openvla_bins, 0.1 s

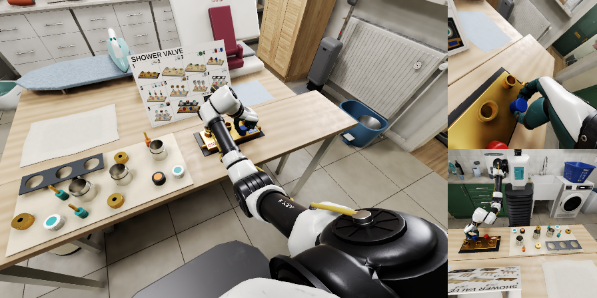R 81 -86 808, -2 63 78, 86 -38 33, 24, tips 15 27 124, 24 66 125, 6 66 125, -10 43 56, -22 42 51. Base. Camera 630, 2 -63 -78

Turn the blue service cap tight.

128 128 128 127 148 154 24 128 128 128 128 128 128 128 128 128 128 128 128 128 128 128 128 128 128
